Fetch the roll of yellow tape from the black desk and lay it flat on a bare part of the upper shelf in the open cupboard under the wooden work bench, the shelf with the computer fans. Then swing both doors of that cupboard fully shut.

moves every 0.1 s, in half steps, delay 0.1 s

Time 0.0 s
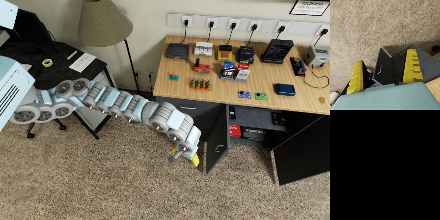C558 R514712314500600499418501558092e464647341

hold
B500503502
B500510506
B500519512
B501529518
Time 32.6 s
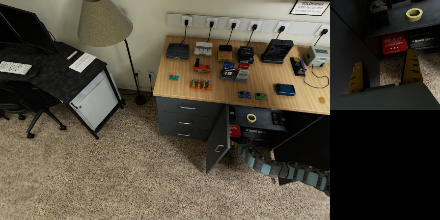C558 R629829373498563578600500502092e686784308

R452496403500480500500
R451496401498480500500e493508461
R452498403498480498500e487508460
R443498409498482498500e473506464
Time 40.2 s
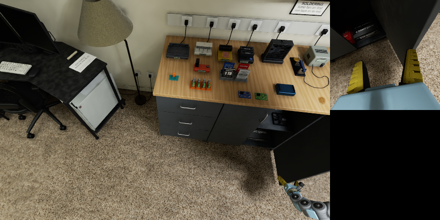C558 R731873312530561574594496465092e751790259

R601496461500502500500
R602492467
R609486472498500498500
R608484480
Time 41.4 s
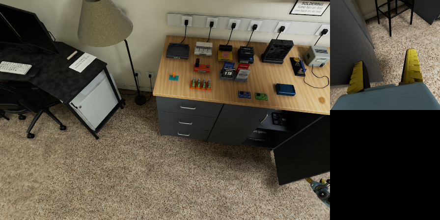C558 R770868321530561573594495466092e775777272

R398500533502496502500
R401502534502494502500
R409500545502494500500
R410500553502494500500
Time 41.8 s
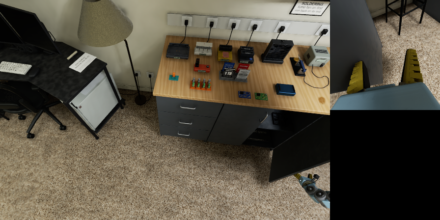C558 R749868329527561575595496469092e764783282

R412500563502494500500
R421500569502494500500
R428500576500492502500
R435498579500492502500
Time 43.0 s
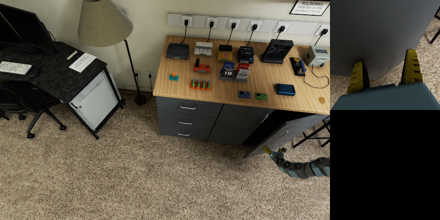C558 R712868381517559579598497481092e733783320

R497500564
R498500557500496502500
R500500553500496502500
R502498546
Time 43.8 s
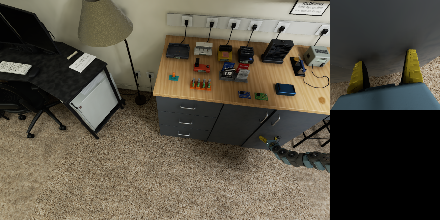C558 R712868404513559580599498486092e727784328

R500500510
hold
hold
R496494478498498502500
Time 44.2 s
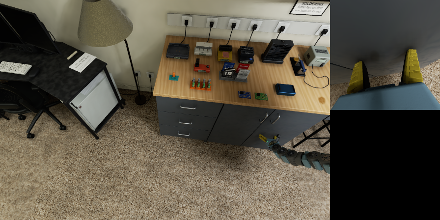C558 R712868405513559580599498485092e726784328

R490490447496498503500
R491490416492500503500
R486488403491500504500
R487488407490500502500
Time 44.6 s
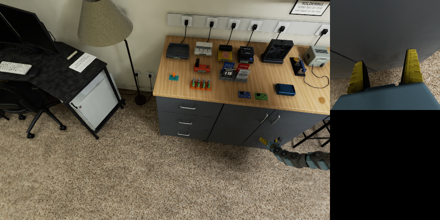C558 R710866391512562577599499486092e733778325

R489490417492500501500
R490492435494500501500
R494496454496502501500
R496498476
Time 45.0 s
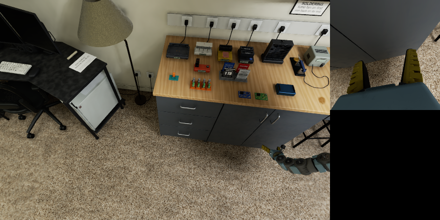C558 R708864375511566574599500486092e735775322

hold
R502500500
R500500500
hold
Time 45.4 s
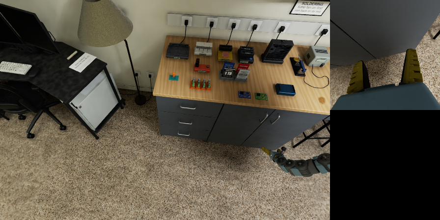C558 R707863373511567574599500485092e735775321

hold
hold
hold
hold
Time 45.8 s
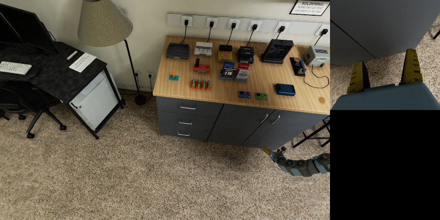C558 R707863373511567574599500485092e735775321

hold
hold
hold
hold
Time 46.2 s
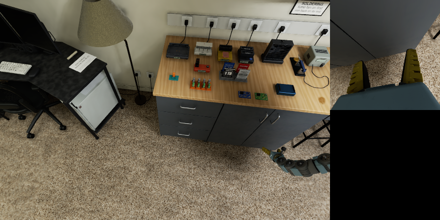C558 R707863373511567574599500485092e735775321

done
